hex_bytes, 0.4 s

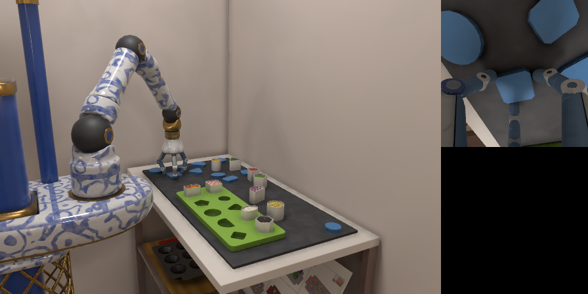R -191 518 1473, 0 100 0, 95 0 -31, 63, tips 0 -39 146, 35 20 147, -34 20 147. Base. Camera 542, 0 27 96, 100 0 0

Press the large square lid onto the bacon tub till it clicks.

800800800800800800B4F80089E7E07497987C48BB7977BF800800800
